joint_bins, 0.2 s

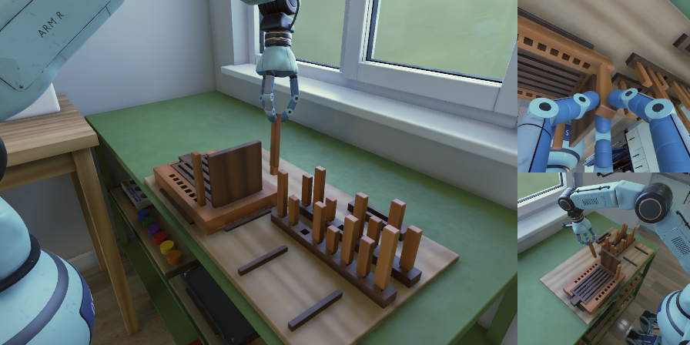R joints -13 39 65 -12 84 106, 538 79 210, -22 -23 -95, 2 -97 23, 13, tips 0 -14 146, 13 7 147, -13 7 146. Torso joints 270. Base. Camera 72 -510 466, 51 72 -47, 81 -58 -2

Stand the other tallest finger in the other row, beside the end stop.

119 126 137 127 127 138 0 128 128 128 128 128 128 128 128 128 128 128 128 128
